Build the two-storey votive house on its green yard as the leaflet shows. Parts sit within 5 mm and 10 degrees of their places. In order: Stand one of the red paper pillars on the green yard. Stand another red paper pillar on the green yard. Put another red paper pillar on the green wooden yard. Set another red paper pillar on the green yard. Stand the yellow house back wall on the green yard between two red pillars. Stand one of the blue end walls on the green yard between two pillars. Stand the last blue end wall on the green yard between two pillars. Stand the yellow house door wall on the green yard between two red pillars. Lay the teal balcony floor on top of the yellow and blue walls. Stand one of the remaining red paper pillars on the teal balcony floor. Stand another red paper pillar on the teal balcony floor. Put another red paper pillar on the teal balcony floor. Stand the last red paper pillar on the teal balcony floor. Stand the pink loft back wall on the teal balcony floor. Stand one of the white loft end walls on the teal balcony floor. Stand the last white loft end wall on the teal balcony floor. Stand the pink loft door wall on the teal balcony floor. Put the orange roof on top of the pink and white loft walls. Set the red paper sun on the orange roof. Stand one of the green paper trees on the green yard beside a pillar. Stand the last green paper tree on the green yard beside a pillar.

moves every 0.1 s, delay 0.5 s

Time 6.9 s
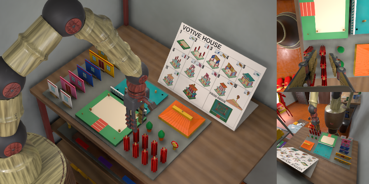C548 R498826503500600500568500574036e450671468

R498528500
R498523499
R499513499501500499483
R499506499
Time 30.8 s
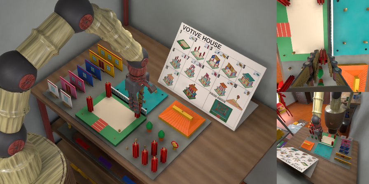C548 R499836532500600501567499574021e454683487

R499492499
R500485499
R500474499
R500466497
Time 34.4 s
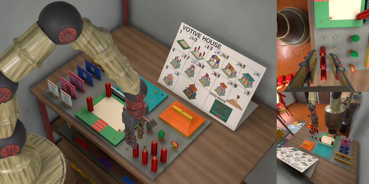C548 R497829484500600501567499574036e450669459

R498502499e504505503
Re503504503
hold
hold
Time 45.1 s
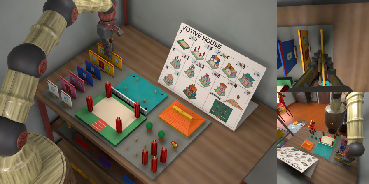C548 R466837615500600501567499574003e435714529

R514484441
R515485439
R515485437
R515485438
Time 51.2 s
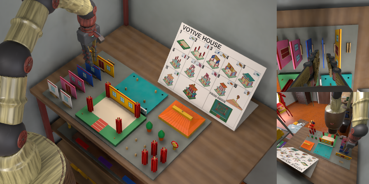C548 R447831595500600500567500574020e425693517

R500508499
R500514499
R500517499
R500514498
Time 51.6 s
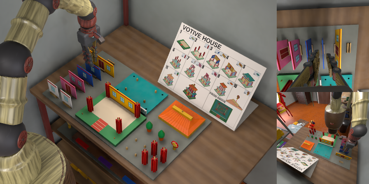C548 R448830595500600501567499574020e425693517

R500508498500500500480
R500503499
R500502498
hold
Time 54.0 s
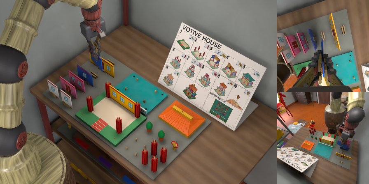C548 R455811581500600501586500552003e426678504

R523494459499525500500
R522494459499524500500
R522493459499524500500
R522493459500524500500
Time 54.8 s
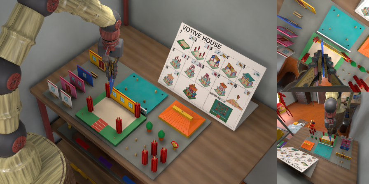C548 R475807547499600501598501482003e432667483

R513505476500514500500
R509514482500510500500
R506520488500507500500
R503518494
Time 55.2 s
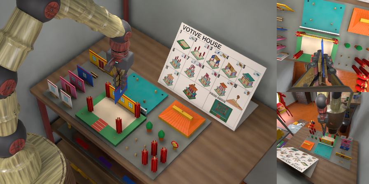C548 R484805531499600502586502450003e434664474

R501512498500501499500
R499504499
hold
hold
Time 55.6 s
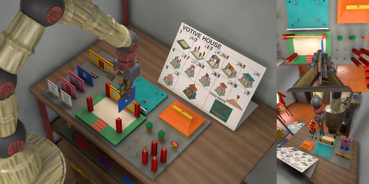C548 R489809522499600502575502434003e437664470

hold
hold
R500499499
R500499499
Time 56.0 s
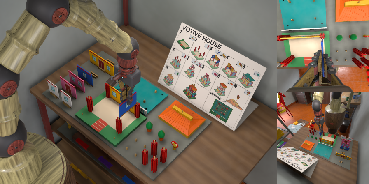C548 R489814521499600502574502433003e440666472

R500500499
hold
hold
hold
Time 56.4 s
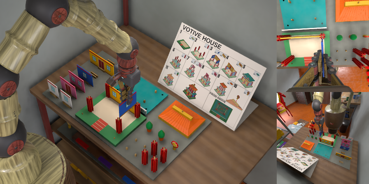C548 R489814521499600502574502433003e440666472

R499502500
R499506500499500499500
R500511500
R500516500500500500500
R500523499
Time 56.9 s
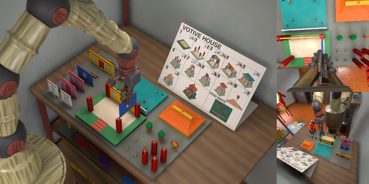C548 R490815521499600502574502433003e440667472

R500529498
R499531498
R499527499
R499519499
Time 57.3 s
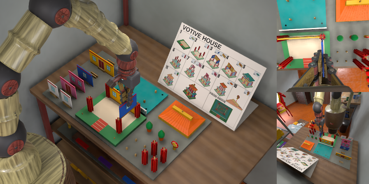C548 R490818522500600501574500433003e441668474

R499512498
R500504499
hold
R500499499
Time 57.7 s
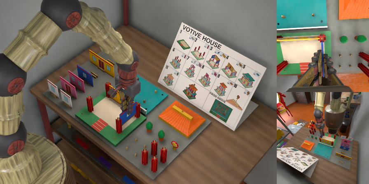C548 R490831522499600501574501433003e447675479

hold
R499499499500500500510
hold
hold
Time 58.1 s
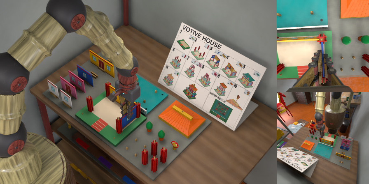C548 R490836522500600501574501433003e449679481

hold
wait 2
R500497499
R500491499
R500484499
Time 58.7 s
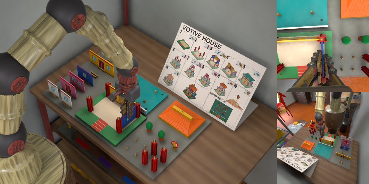C548 R489836522500600501574501433009e449679481

R499472500500499500500
R498463502500498500504
R494463508500494500500
R488471514500490500500
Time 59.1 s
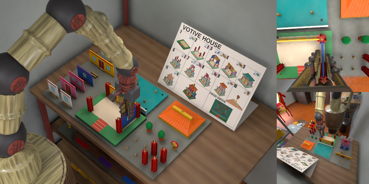C548 R489835522500600501574501433016e449678481

R484484520500486500500
R480495524500483500500
R477501529500479500500
R474502532500476500500
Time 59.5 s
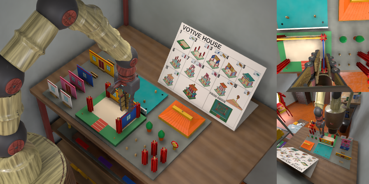C548 R489824523500600501576501434016e444672477

R472503534500475501500
R471502535500474501500
R471503536501474500500
R471503535501474500500
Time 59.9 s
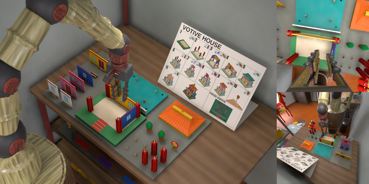C548 R480819534500600501590500457020e437670480

R472503534501475501500
R472503535501475501500
R472504535501474500500
R472503535501474500500
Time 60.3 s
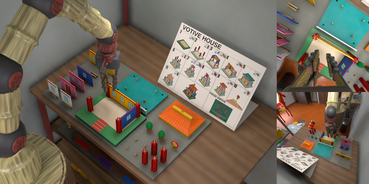C548 R468820550500600500600500494020e432673489

R473502534501475500500
R474502532501476501500
R477502527501479501500
R481502522501483500500
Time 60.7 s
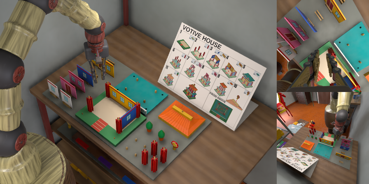C548 R455823566500600500595500532020e427677499

R486507517501488500500
R490512512501491501500
R495513506501495501500
R499510501501498500500
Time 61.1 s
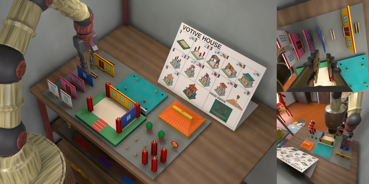C548 R444824580500600500577500563020e422682507

R500505498
hold
hold
hold
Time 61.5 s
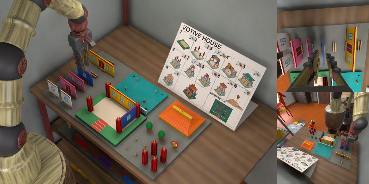C548 R439828586500600500568500574020e420686511

hold
hold
hold
R500497498
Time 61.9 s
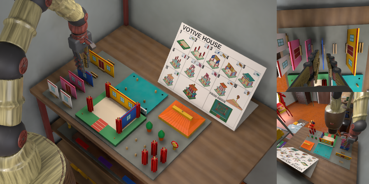C548 R439831586500600501567499574020e420688513

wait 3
R501503499
R501508499
R500514499
R500516500
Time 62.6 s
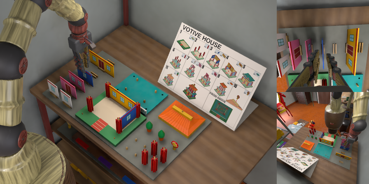C548 R439831586500600501567499574020e420688512

R500513499
R500508498500500500480
R500503499
R500501499
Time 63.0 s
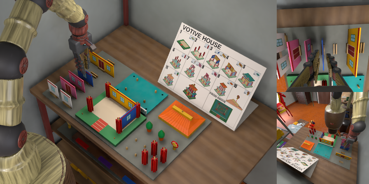C548 R439834586500600501567500574020e421689513

R500500499
hold
hold
R500498498
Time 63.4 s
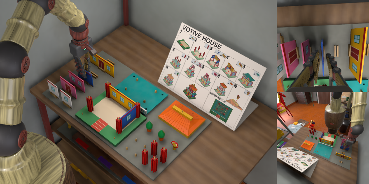C548 R439839586500600500567500574020e421693516

hold
hold
hold
hold
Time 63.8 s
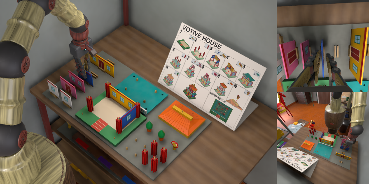C548 R439840586500600500567500574015e421694516

R500491499
R500483498
R501470497500502500500
R503462494500506500500
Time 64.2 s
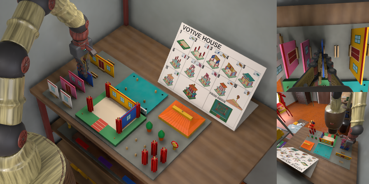C548 R439840586500600500567500574003e421694516

R505463490500512500500
R507472485500518500500
R510481480499523500500
R512486477499527500500
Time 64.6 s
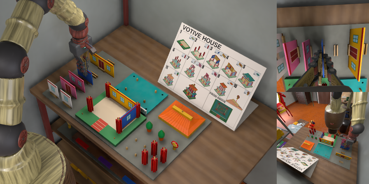C548 R439834586500600501568499573003e421689513

R513488475500530500500
R513487475500531500500
R512486474499532500500
R513487473499532500500
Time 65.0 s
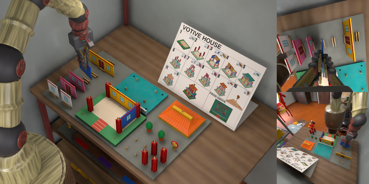C548 R442821580500600501584499554003e421680505

R513487473499532500500
R513487474500532500500
R512488475500531500500
R512489476499529500500
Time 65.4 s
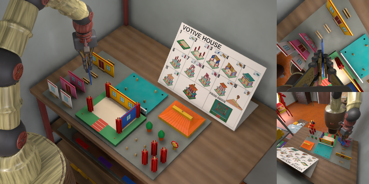C548 R448817570500600501599500511003e423674498

R510490480499524500500
R508492484500519500500
R506500487500515500500
R505506490500511500500
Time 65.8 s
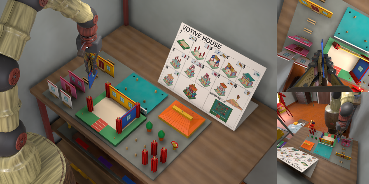C548 R453812559500600501593500464003e424669489

R503509494500506500500
R501509497
R500505498
R500501498500500500500
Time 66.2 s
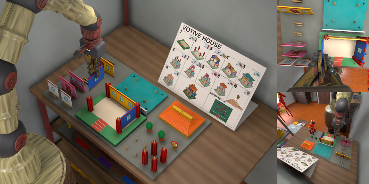C548 R457810552500600501580500439003e424667485

hold
hold
R501502499
R501507499
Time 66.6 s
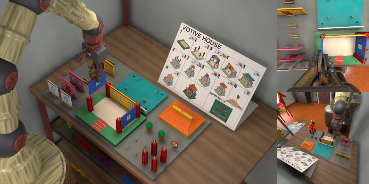C548 R458814550500600500575500433003e426668486

R500512499
R500515499
R500522499
R500528499
R500531498
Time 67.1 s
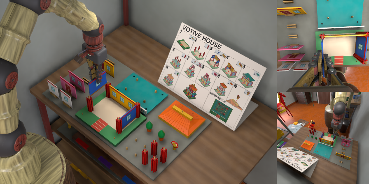C548 R458816550500600500574500433003e427669487

R500528498
R500520499
R500512498
R500504498
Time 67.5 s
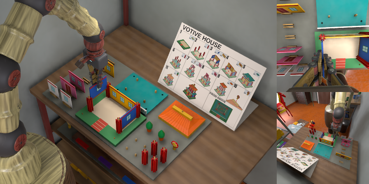C548 R458824551500600500574500433003e428673490

R500500498
hold
hold
R500499499500500500510
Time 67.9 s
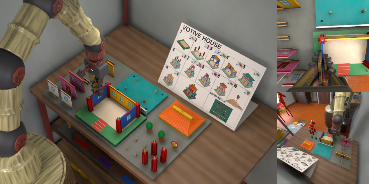C548 R458836551500600500574500433003e431680497

hold
hold
hold
hold
hold
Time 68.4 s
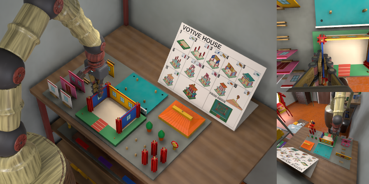C548 R458836551500600500574500433003e432681497

R500494498
R500488499
R500479499
R500471500
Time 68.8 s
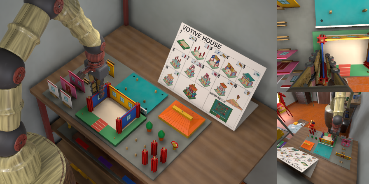C548 R458836551500600500575500433016e432681497

R500470504500496500504
R500476509500491500500
R500486515500487500500
R500494521500483500500
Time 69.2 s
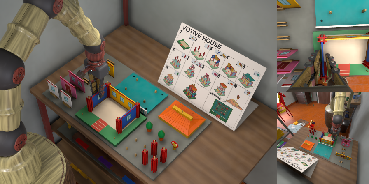C548 R458833551500600500575500433016e430678495

R500499526500478500500
R500500531500474500500
R499501533500471500500
R499500534501470500500
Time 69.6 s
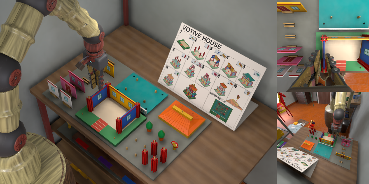C548 R458823553500600501579500438016e428674492

R500500535501470500500
R499500534501470500500
R499500535501471500500
R500500534501471500500
